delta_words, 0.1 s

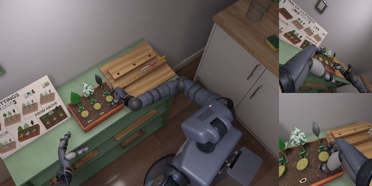R -144 1412 725, -67 74 -1, -2 -1 100, 39, tips 15 9 124, 15 83 126, 6 44 72, -10 40 62, -22 40 57. L -265 1226 404, 61 19 77, 79 -6 -61, 96, tips 15 12 123, 21 -106 124, 4 -106 125, -13 -107 122, -28 -104 102. Base. Camera 1480, 2 88 47, 100 -2 0

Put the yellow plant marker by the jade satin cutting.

R right 0 close 2t500502500i500500500m500500502r500500503l501500502 L right 0 B500500500
